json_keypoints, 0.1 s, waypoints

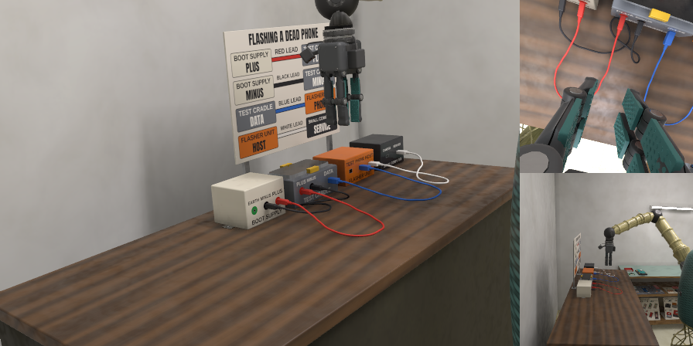R 690 -242 215, -1 0 -100, 10 -99 0, 32. Base. Camera -106 685 400, 74 -63 -24, -67 -74 -8
{"arm": {"points": [690.9, -241.3, 334.7, 687.2, -215.7, 214.7, 692.5, -267.5, 214.8]}, "base": [0.0, 0.0, 0.000]}

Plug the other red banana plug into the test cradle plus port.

{"done": true}
